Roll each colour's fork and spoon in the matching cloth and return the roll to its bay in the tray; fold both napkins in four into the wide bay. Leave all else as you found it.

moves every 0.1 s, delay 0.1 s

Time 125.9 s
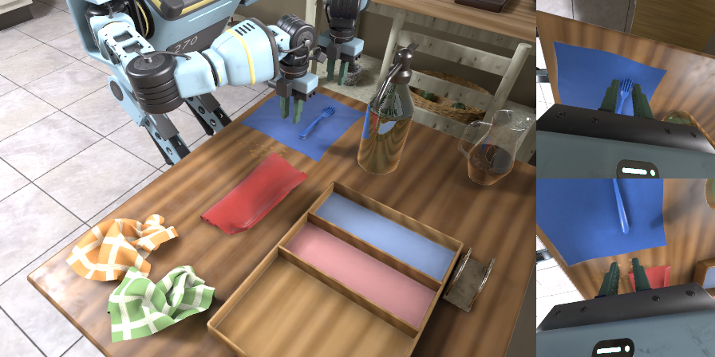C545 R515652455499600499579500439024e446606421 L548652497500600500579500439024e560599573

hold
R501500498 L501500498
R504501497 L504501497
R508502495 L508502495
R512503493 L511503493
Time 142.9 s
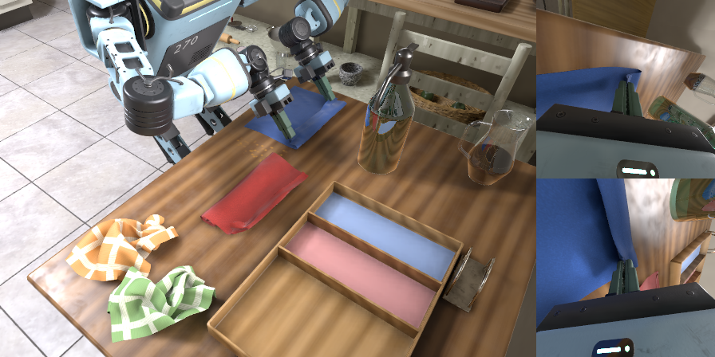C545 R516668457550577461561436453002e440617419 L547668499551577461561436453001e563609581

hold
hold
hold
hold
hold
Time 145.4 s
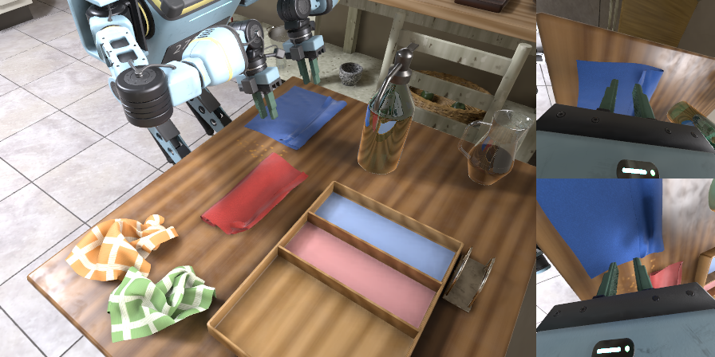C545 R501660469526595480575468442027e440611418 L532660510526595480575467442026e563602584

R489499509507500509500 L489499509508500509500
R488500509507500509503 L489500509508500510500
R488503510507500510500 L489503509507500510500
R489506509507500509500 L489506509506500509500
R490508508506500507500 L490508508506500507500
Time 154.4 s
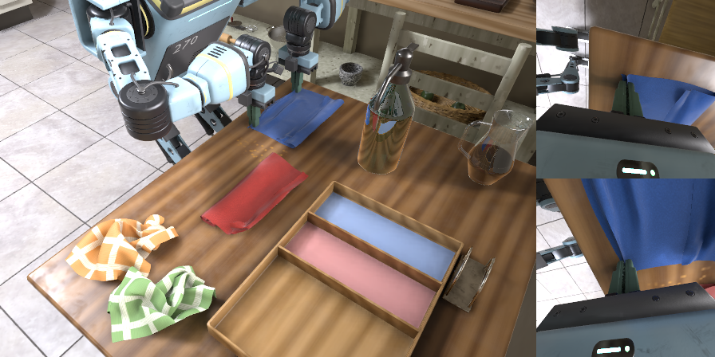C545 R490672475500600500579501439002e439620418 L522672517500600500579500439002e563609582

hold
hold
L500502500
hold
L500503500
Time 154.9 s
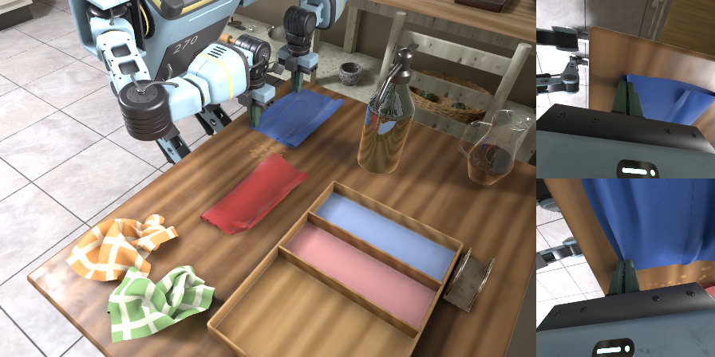C545 R490672475500600500579501439002e439620418 L522672517500600500579500439002e563609582

hold
hold
hold
hold
hold
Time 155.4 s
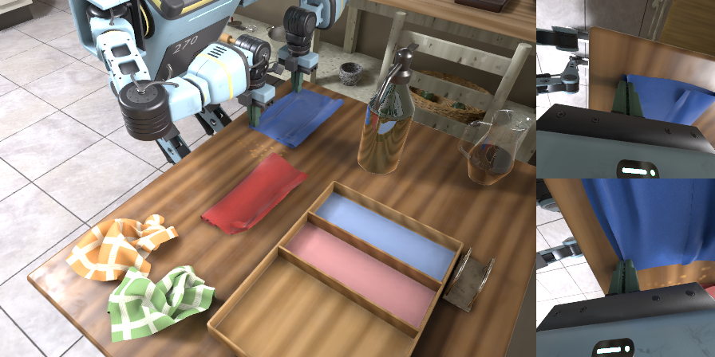C545 R490672475500600500579501439002e439620418 L522672517500600500579500439002e563609582

R500501499 L501501500
R500499499 L501499499
R501495499 L501495498
R502491499 L502491498
R503488499 L503488497
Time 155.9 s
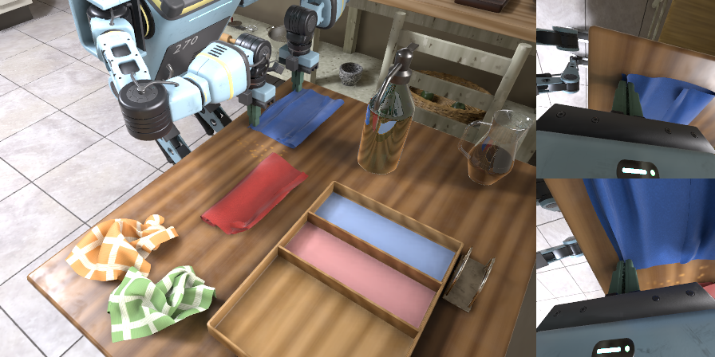C545 R491670475499600500579501439002e439620418 L522670517500600501579501439002e563609582

R504486498 L505486496
R506485496 L506485495
R507485494 L507484494
R508485494 L508485494
R508486494 L508486494
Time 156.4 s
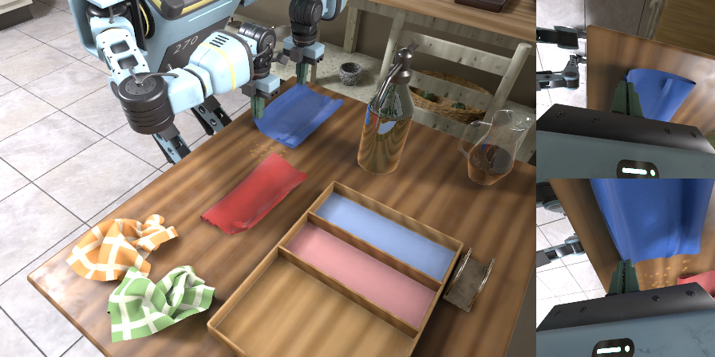C545 R494662473499600500579501439002e440616418 L526662514500600500579500439002e563605582

R509487494 L509487493
R510487492 L510487492
R510489492 L511489492
R511490491 L511490491
R512491490 L512491491
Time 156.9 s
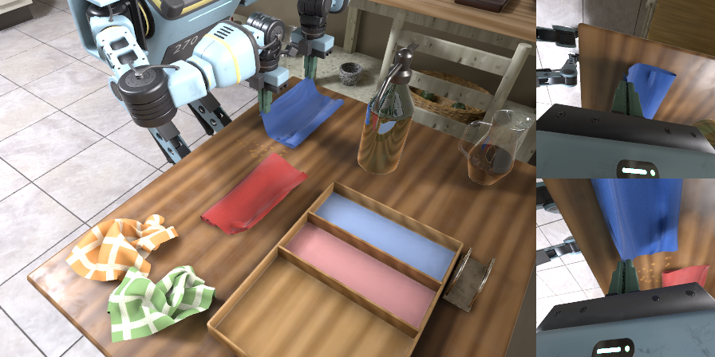C545 R499655469499600500579501439002e441612419 L531655510500600501579501439002e562602581

R513492490 L512492491
R513493490500501499500 L513494490
R513495490 L513495490
R513497490 L514496490e499496496
R514498489e505495503 L514498489e500496496
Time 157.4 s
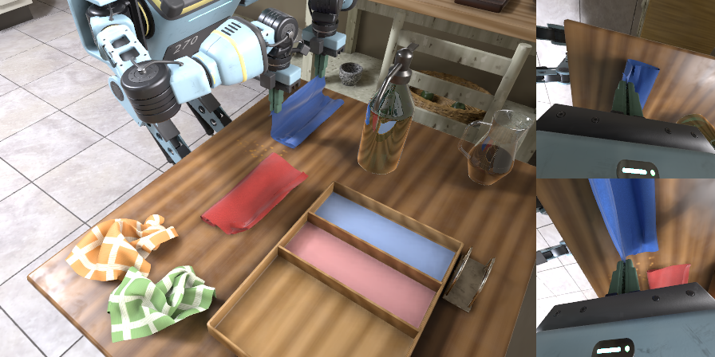C545 R506652463500600500579500439002e443610420 L538652505500600501579501439002e562601578

R514499489 L514500489
R514500489 L514500489
R513503489 L514502490
R513504490 L513504490
R513505490 L513506490
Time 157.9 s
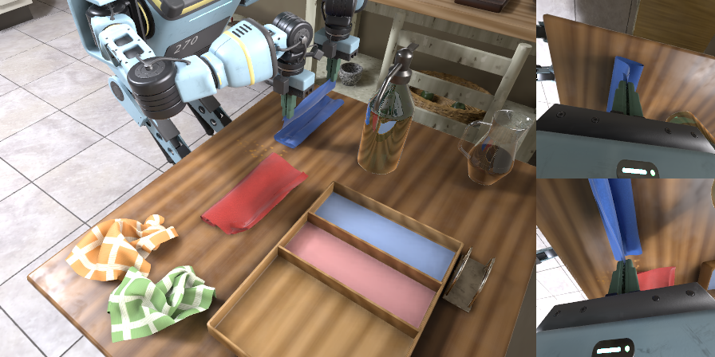C545 R514652457500600500579500439002e446609421 L546652499500600501579501439002e561600575

R513506489 L514506490
R513507490 L513507490
R512508490 L512508490
R511510490 L512510491
R511511491 L511511492
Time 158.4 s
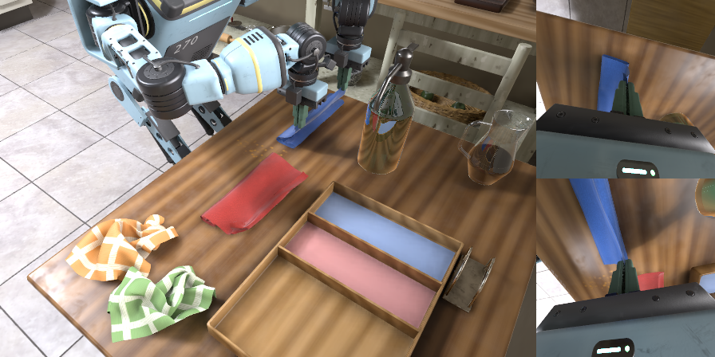C545 R521656452500600500579500439002e449610424 L553656493500600500579501439002e560602570

R511511492 L511511492
R510511492 L511511492
R509513492 L510513492
R509514493 L509514493
R509514494 L508514494
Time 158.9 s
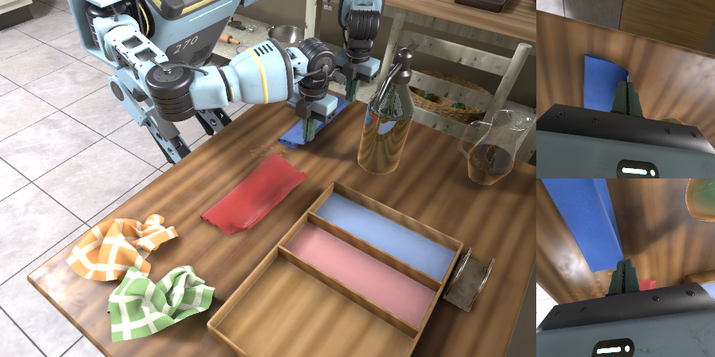C545 R527662447500600500579500439002e452613426 L559662489500600500579501439002e559606566

R508513494 L508513494
R506511494e505500503 L507511495
R505509495499500500500e504500503 L505509496
R504505497 L503506498
R502504499 L502504499
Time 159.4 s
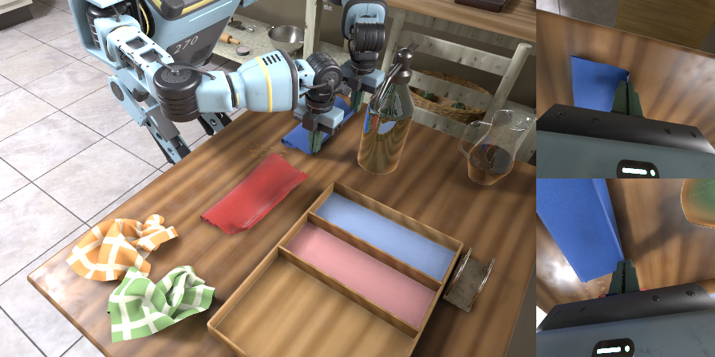C545 R531668444500600500579500439002e455615428 L562668486500600500579500439002e558609563

L501502499
hold
hold
hold
R500500499
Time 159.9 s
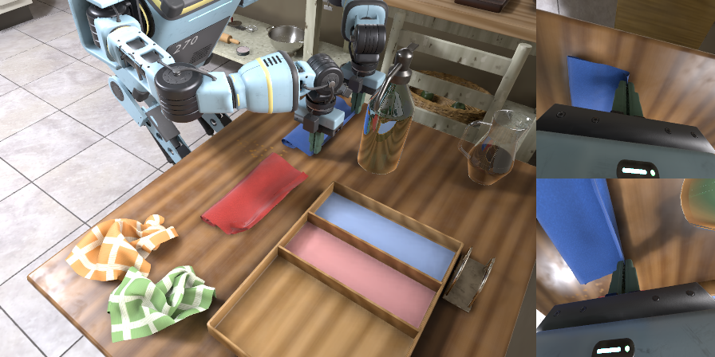C545 R531669444500600500579500439002e455616428 L563669486500600500579500439002e558610563

R500500499500500500512 L500500500500500500512
hold
hold
hold
hold
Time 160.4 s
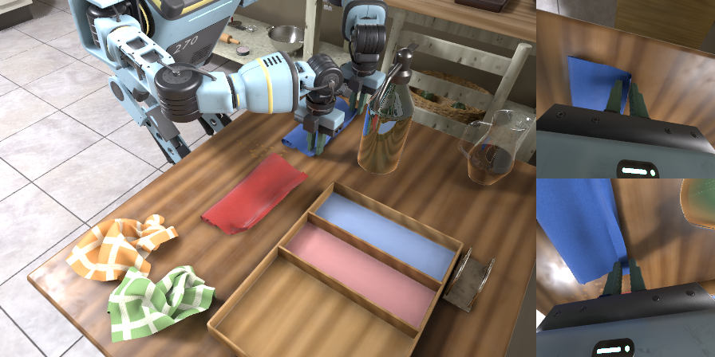C545 R531669444500600500579500439014e455616428 L563669486500600500579500439014e558610563

hold
hold
hold
hold
hold
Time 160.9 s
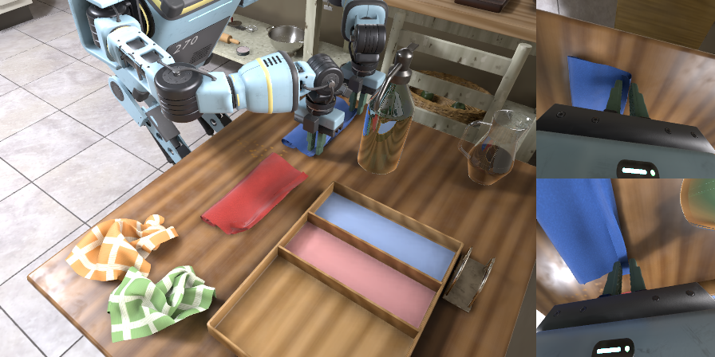C545 R531669444500600500579500439014e455616428 L563669486500600500579500439014e558610563

R501500500 L501500499
R502500499 L502500499
R504500497 L503500497
R505499496 L505499496
R504496497 L504496497
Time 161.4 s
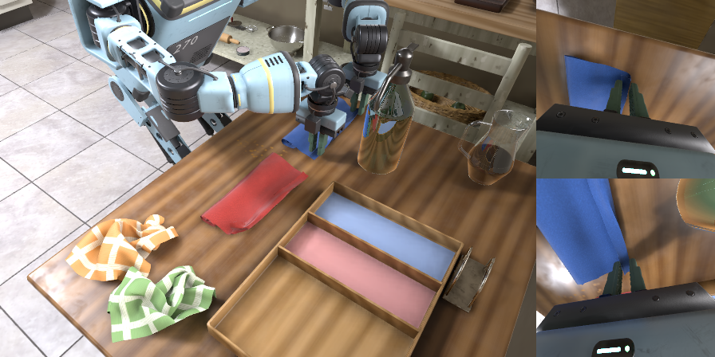C545 R532669443500600500579500439014e456616429 L564669485500600500579500439014e558610562

R503493498 L503493498
R501489499 L501490499
R500487500 L500487500
R499487500 L500486501
R499488501 L500488501
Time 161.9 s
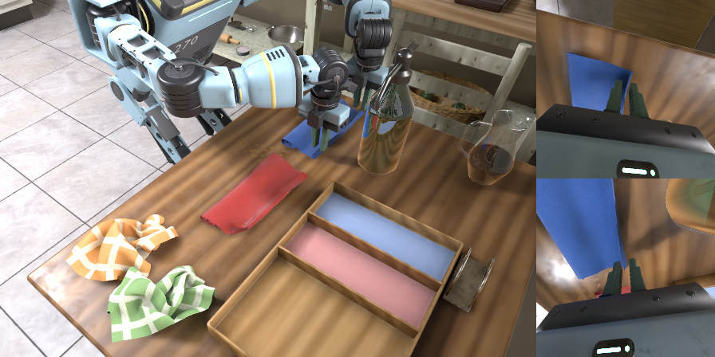C545 R533664443500600500579500439014e457614430 L565664484500600500579500439014e557608561

R499490501 L499491500
R500492500 L499493500
R500495500 L499495500
R500497500 L500496500
hold
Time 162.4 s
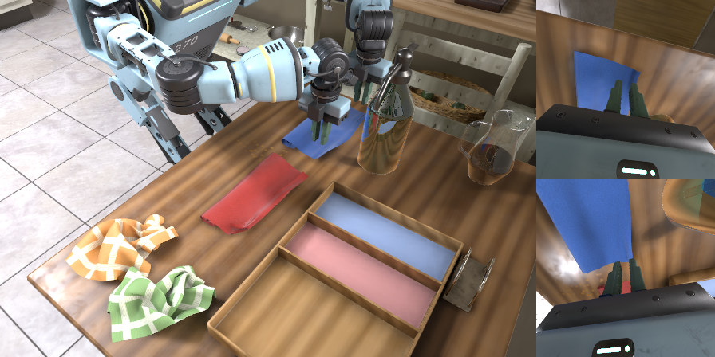C545 R533660443500600500579500439014e457612429 L565660484500600500579500439014e557606561

hold
hold
R499500501 L500499503
R498499503500500500507 L500498508
R497498504 L500495515
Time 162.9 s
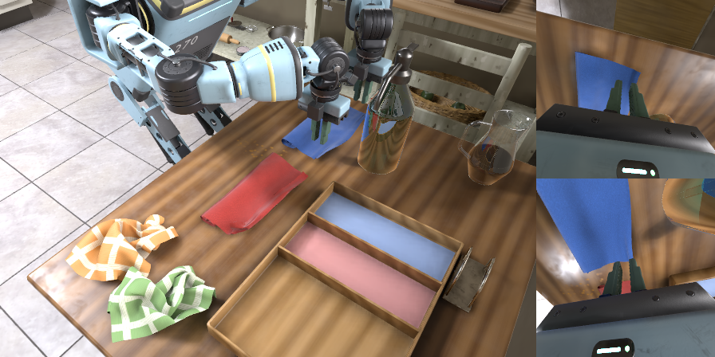C545 R532659443500600500579500439014e457611429 L565659485500600500579500439014e558605562

R496497506500500500513 L500493521
R494495508 L500491528e508491528
R493495509500500501508 L500489533e508490532
R493495510 L500488536e507493536
R493495510501500500509 L499489538e506497537
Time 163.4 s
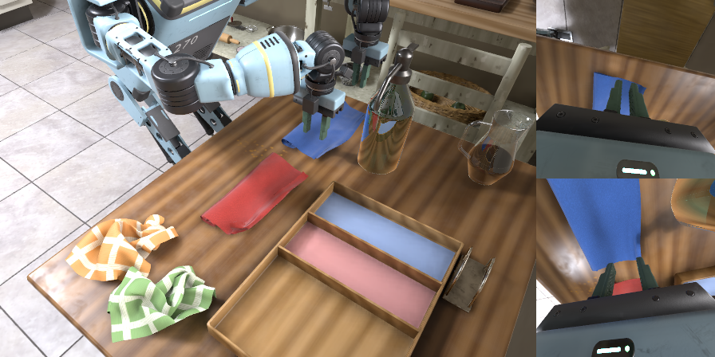C545 R529657447499600500579500439038e456611428 L565654500500600500579500439014e561602575

R493494511e496496496 L499488538e504496537
R492496511500500500506 L499488538
R496495513 L497488537
R500498516500500500504 L493491537
R504500519 L491492537
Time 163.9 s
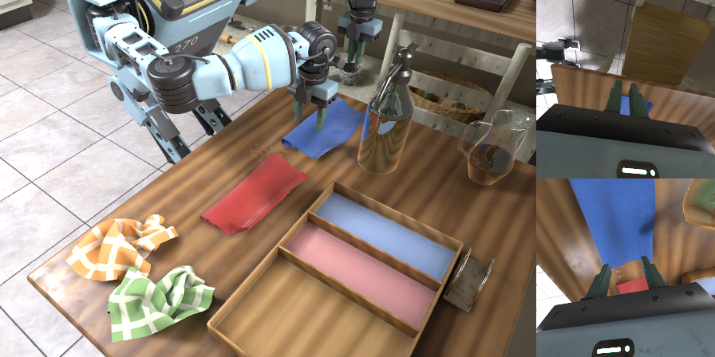C545 R526655454500600500579500439057e454609427 L563648521500600500579500439014e563600596

R507501520500500500504 L489493537
R508501521 L487494537
R507501521500500500503 L487493537
R507501521 L488493537
R507501521500500500504 L488493537e487499536
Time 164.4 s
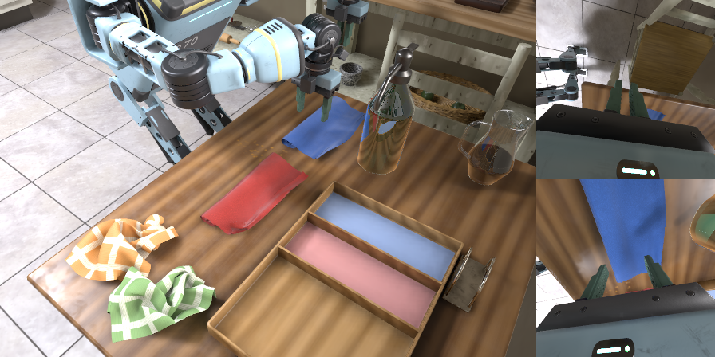C545 R530655465500600500579500439064e460610432 L557644541500600500579500439014e560600616

R507501521 L487494537e485498536
R507502520 L487494537
R506505516 L486495535
R505509512 L484496532
R502512507 L484498526
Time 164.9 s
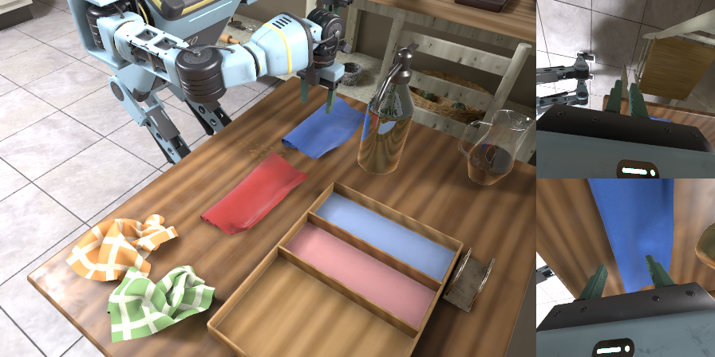C545 R533657475500600500579500439068e466611438 L549641561500600500579500439014e551601635

R500512502500500500503e501503501 L486499520
R500510500 L490500513
R500506499 L494500508
R500503500
hold
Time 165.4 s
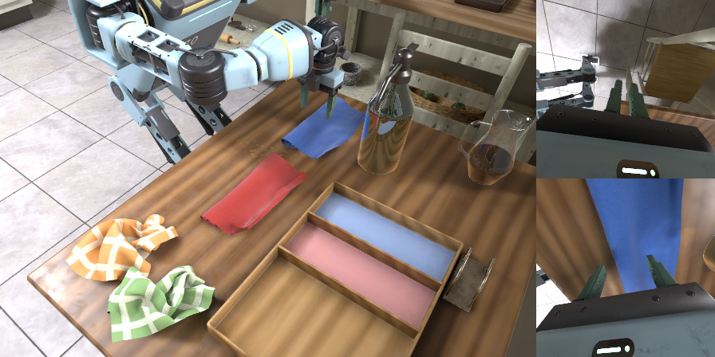C545 R534662476500600500579500439071e467613439 L543641570500600500579500439014e545603645

L500500500
hold
hold
hold
hold
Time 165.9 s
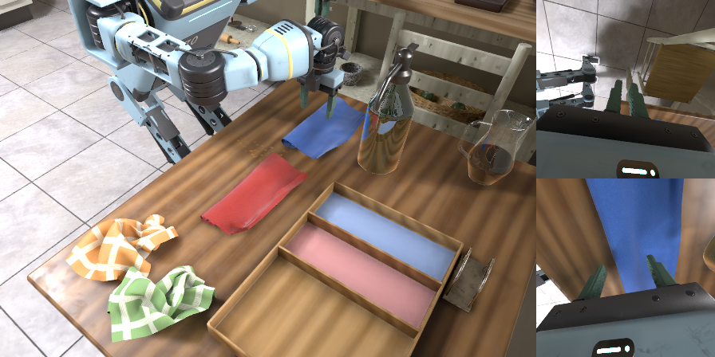C545 R534662476500600500579500439071e467613439 L543641570500600500579500439014e545603645

R500501500
R500502500
R500504499
R500505499
R500506500
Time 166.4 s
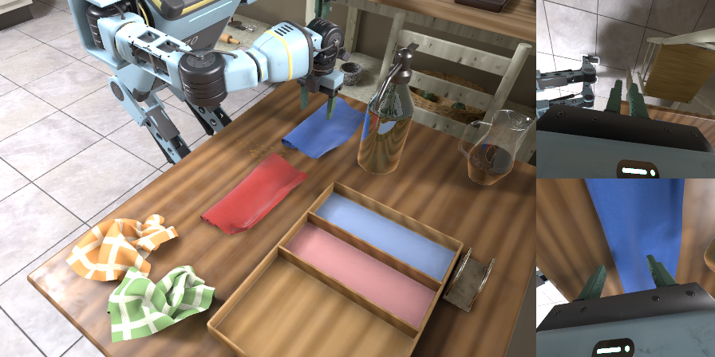C545 R534663476500600500579500439071e467613439 L543641570500600500579500439014e545603645

R500508500
R501510500
R501510500
R500509500
R500508500
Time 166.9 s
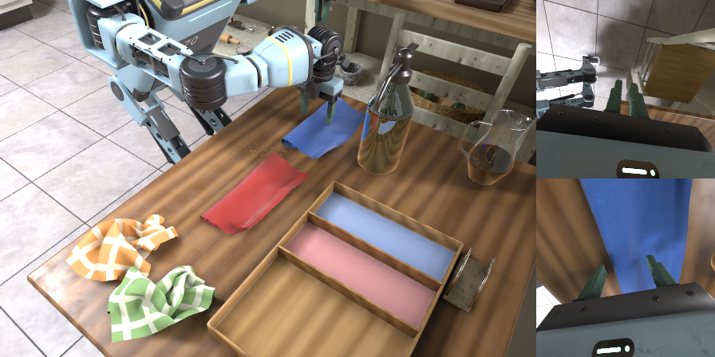C545 R534668476500600500579500439071e467616439 L543641570500600500579500439014e545603645

R500507500
R500506500
R500504500
hold
hold
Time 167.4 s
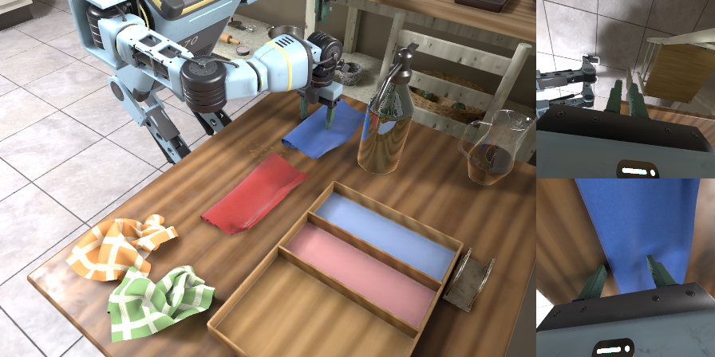C545 R534671476500600500579500439071e466618439 L543641570500600500579500439014e545603645

R500500500
hold
hold
R500500500500500500491
hold
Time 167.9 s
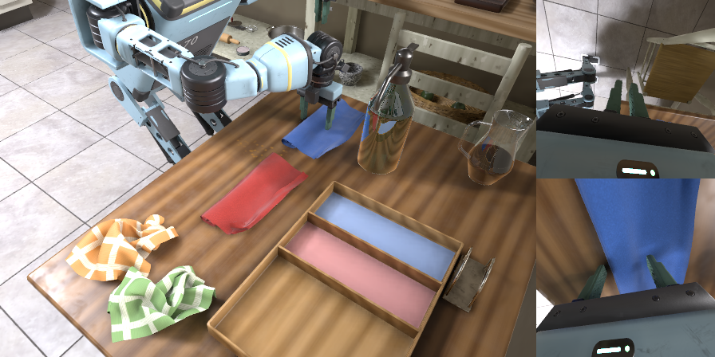C545 R534671476500600500579500439071e466618439 L543641570500600500579500439014e545603645

hold
hold
R500500500500500500492
hold
hold
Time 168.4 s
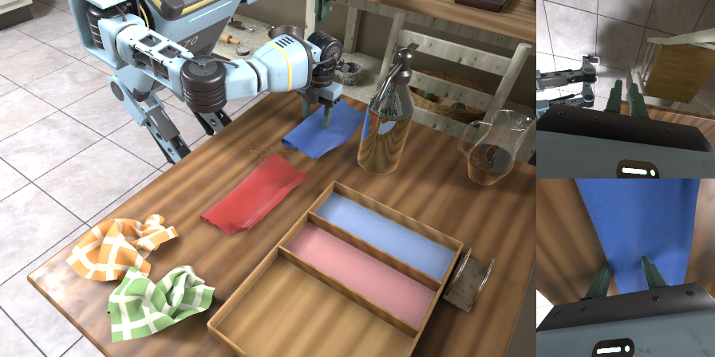C545 R534671476500600500579500439054e466618439 L543641570500600500579500439014e545603645

hold
R500500500500500500491
hold
hold
hold
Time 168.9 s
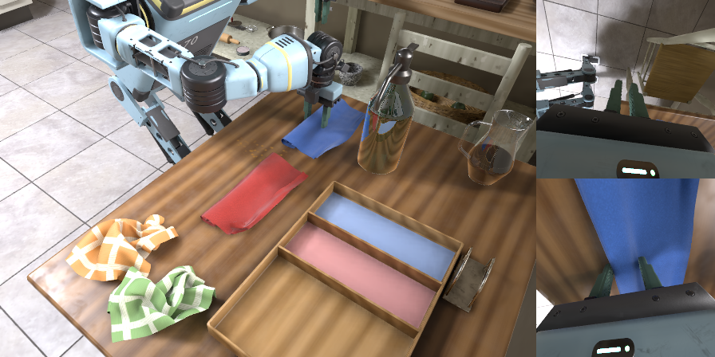C545 R534671476500600500579500439045e466618439 L543641570500600500579500439014e545603645

R500500500500500500490
R500500500500500500490
hold
hold
R500500500500500500492
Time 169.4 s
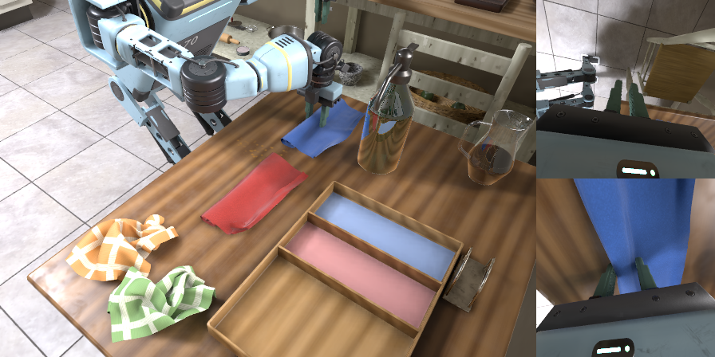C545 R534671476500600500579500439035e466618439 L543641570500600500579500439014e545603645

hold
hold
hold
hold
hold
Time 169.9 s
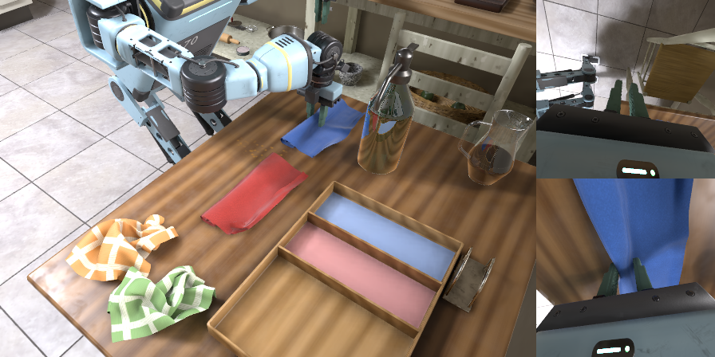C545 R534671476500600500579500439027e466618439 L543641570500600500579500439014e545603645

R500500500500500500497
hold
R500500500500500500497
hold
R500500500500500500497
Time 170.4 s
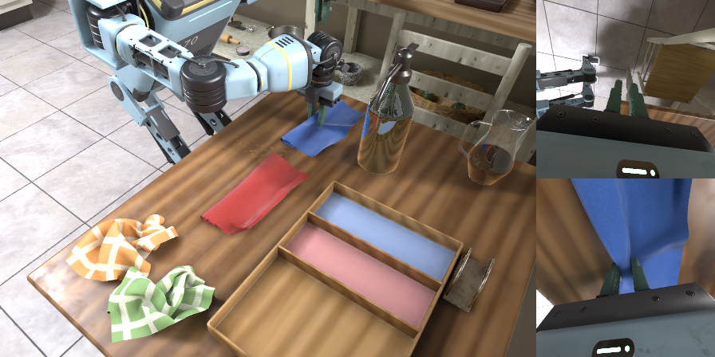C545 R534671476500600500579500439021e466618439 L543641570500600500579500439014e545603645

hold
R500501500500500500497
hold
R500501500500500500497
hold
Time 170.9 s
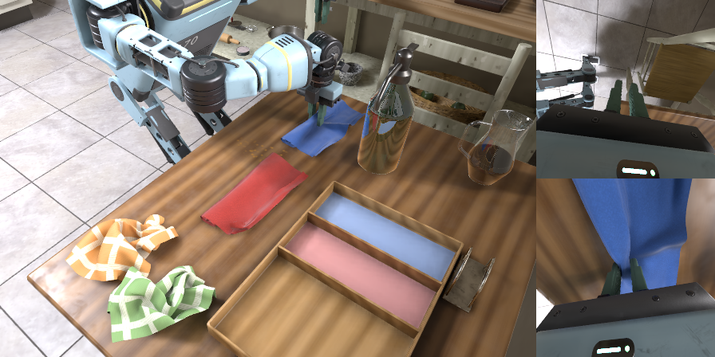C545 R534671476500600500579500439017e466618439 L543641570500600500579500439014e545603645

hold
hold
hold
hold
hold
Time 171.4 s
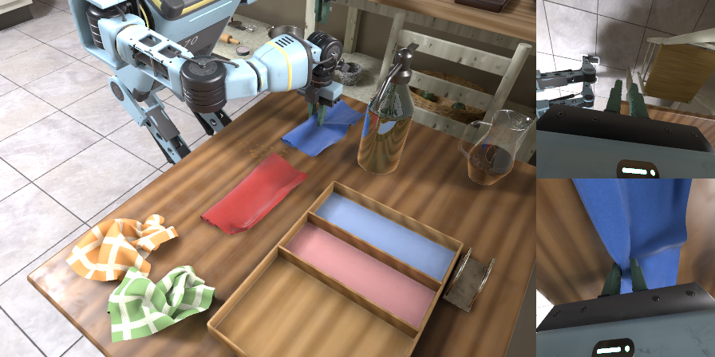C545 R534671476500600500579500439017e466618439 L543641570500600500579500439014e545603645

hold
hold
hold
R500499500
R500498500
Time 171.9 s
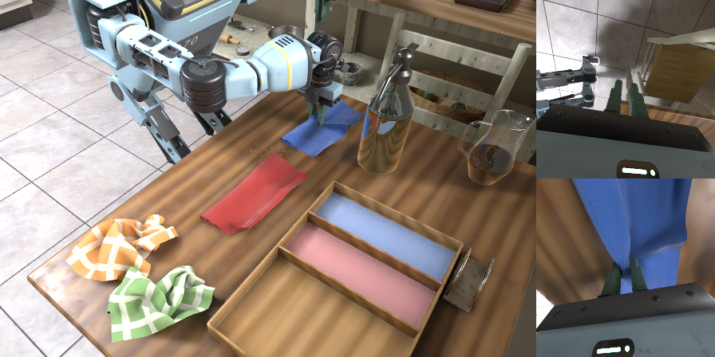C545 R534671476500600500579500439017e466618439 L543641570500600500579500439014e545603645

R501494499
R501491499
R501487499
R502485499
R502484499
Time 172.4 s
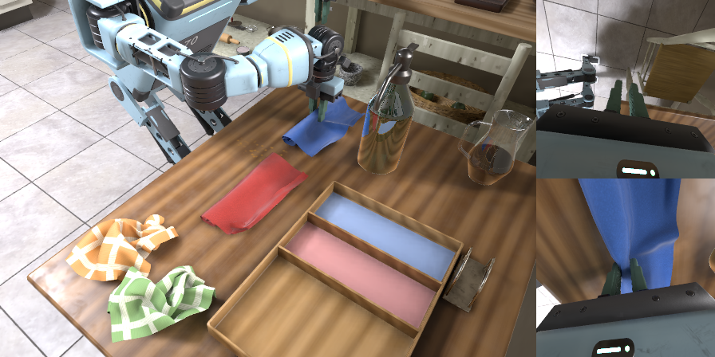C545 R534666476500600500579500439017e467616439 L543641570500600500579500439014e545603645

R501483499e501488500
R500483498
R500483497
R499484497
R497484497
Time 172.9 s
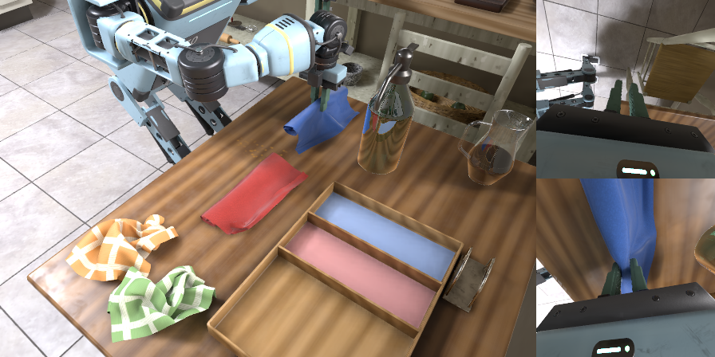C545 R535657475500600500579500439017e467610439 L543641570500600500579500439014e545603645

R496484496
R495484496
R494486496
R493487495
R492489494
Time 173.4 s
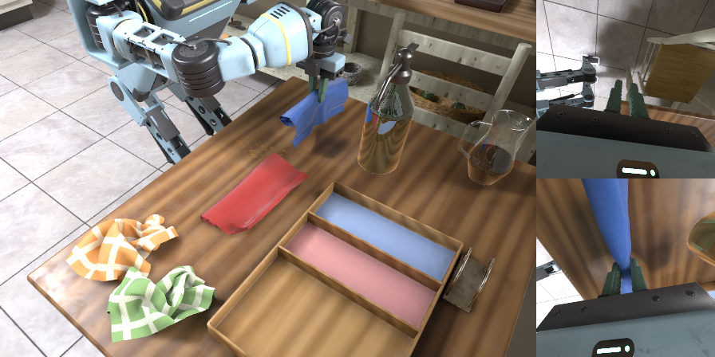C545 R532648473500600500579500439017e465607437 L543641570500600500579500439014e545603645

R490492493
R489494492
R488496491
R487498491501500501500e489497490
R486499491
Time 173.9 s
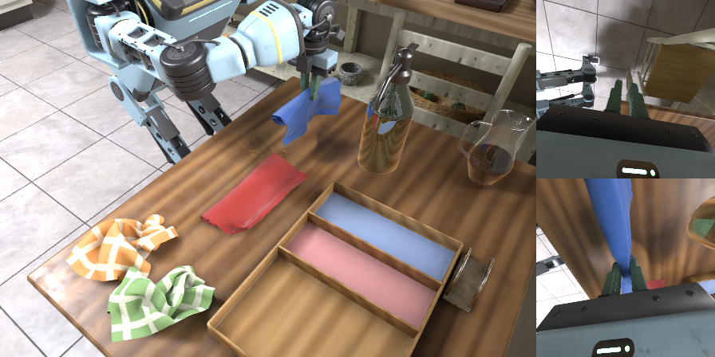C545 R526645468500600500579500439017e461605432 L543641570500600500579500439014e545603645

R486499491
R485500491
R485499490
R486499491
R487499491
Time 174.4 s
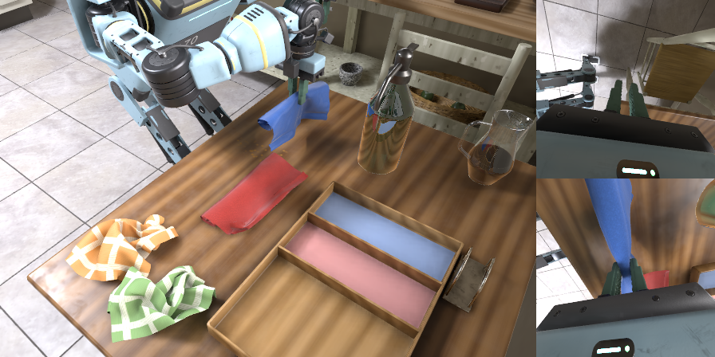C545 R518644463499600500579501439017e453605426 L543641570500600500579500439014e545603645

R487499491
R489499493e488497492
R492500495e490492494
R494499496e492490496
R497499498e495491498
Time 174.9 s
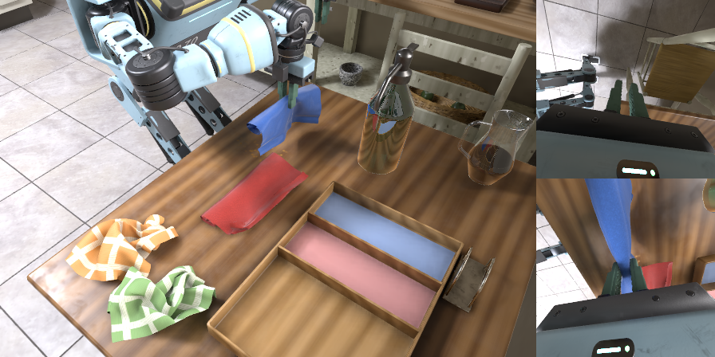C545 R512644459499600500579501439017e447604422 L543640570500600500579500439014e545603645

R499500499e496497498
hold
R500500500
hold
R500500500
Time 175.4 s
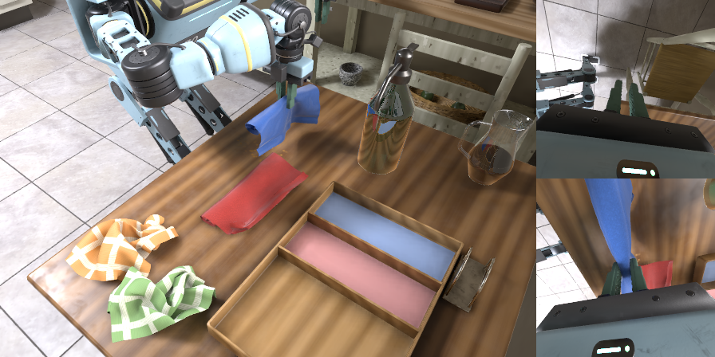C545 R511644458499600500579501439017e445602421 L543641570500600500579500439014e545603645

hold
hold
hold
B502499500
B503497500
